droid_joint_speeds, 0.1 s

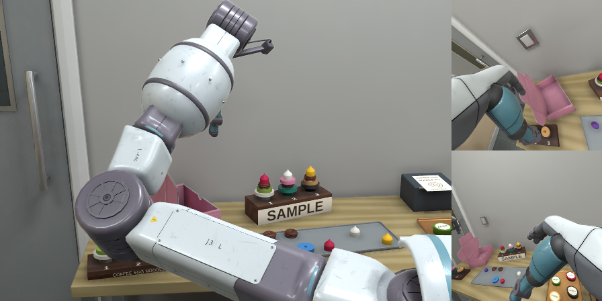R joints 93 33 -17 130 67 -81 69, 634 -30 310, 7 78 -63, 94 15 29, 119, tips 21 -14 152, 30 130 154, 6 130 155. L joints 141 70 -67 98 59 -112 49, 695 572 329, -4 11 -99, -76 -65 -4, 60, tips 22 -2 153, 22 -112 155, 9 -54 93. Torso joints 273. Base. Camera -534 402 660, 95 9 -31, 8 -100 -2

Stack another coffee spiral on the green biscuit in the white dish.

[0.00, 0.00, 0.00, 0.00, 0.00, 0.00, 0.00, 0.00, 0.000, 0.000, 0.000, 0.000, 0.000, 0.000, 0.000, 0.000, 0.000, -0.06, -0.21, 0.04, 0.08, 0.05, 0.13, -0.38, 0.60, 0.000, -0.030, 0.001, 0.000, 0.033, 0.001, 0.000, 0.000, 0.000, 0.001, 0.000, 0.000, 0.00]
